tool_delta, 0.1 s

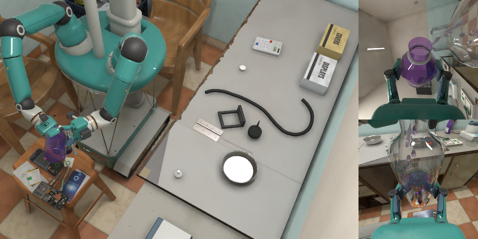R -383 1295 723, 73 34 -60, -63 0 -77, 58. L -385 1147 652, -75 -14 -64, 5 96 -27, 69. Camera 1403, 4 83 56, 100 -5 0

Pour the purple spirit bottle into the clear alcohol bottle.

R500500500500500500490 L500498500501500502489
